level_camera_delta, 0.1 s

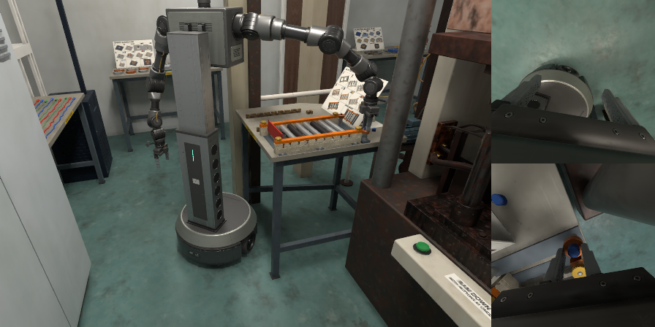R 604 606 1475, 1 100 0, 9 0 -100, 30. L -583 987 1846, 0 100 0, 28 0 96, 110. Base. Camera 1549, -1 48 88, 100 2 0

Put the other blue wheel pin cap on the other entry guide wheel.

R500488500500500500500 L500500500 B500500500
